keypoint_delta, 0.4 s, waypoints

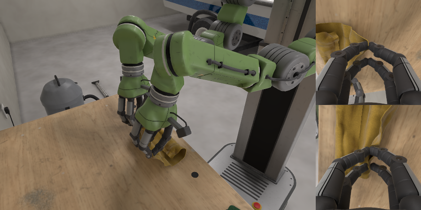R -76 430 523, -1 98 -19, -68 -14 -72, 0, tips 19 -2 146, 18 7 147, -18 10 148, -18 -6 147. L -37 407 395, -27 96 1, -75 -20 -63, 0, tips 18 5 147, 18 -6 147, -18 -5 148, -18 4 148. Camera 1364, -1 58 82, 100 3 0

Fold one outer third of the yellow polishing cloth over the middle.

R518499511498501501501501499t500529479i500458468m500456467r500543465 L535498519502500507505500503t501473483i500537474m500537473r500462472
